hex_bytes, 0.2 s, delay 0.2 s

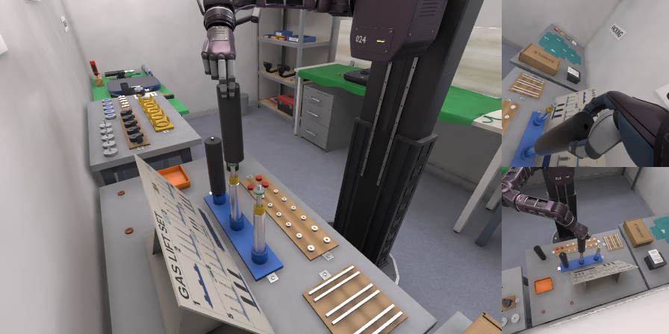R -51 152 543, -2 100 0, 4 0 -100, 43, tips 14 11 105, 20 66 105, 5 66 105, -8 36 47, -18 35 43. Base. Camera 561, -1 54 84, 100 2 0

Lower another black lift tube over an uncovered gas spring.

80480B907800800800A78800800800800800800800800800800800800800800800800800800
